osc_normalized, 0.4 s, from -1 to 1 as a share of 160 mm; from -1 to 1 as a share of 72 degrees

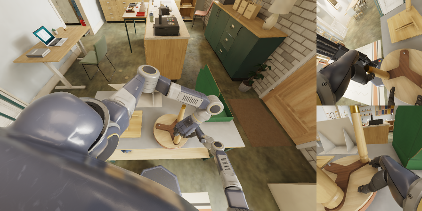R 480 30 77, -16 70 -70, 91 38 16, 84, tips 22 -1 125, 21 98 126, 4 98 125, -9 99 121, -28 99 105. L 377 56 253, 0 0 -100, 84 -54 0, 20, tips 15 -29 124, 24 -62 125, 6 -65 125, -10 -42 56, -22 -42 51. Base. Head 32 54. Camera 118 38 829, 49 31 -82, 53 -85 -1

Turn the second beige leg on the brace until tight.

[0.000, 0.000, 0.000, 0.000, 0.000, 0.000, -0.80, 0.000, 0.000, 0.000, 0.000, 0.000, 0.000, 0.000, 0.000, 0.000, 0.000, 0.000, 0.000, 0.000, 0.000, 0.000, -0.002, -0.010, 0.001, 0.001, -0.003, 0.475, 0.41, 0.008, 0.096, 0.015, 0.009, -0.059, 0.008, 0.000, -0.056, 0.011, 0.000, 0.000, 0.000, 0.000, 0.000, 0.000, 0.000, 0.000, 0.000, 0.000, 0.000]
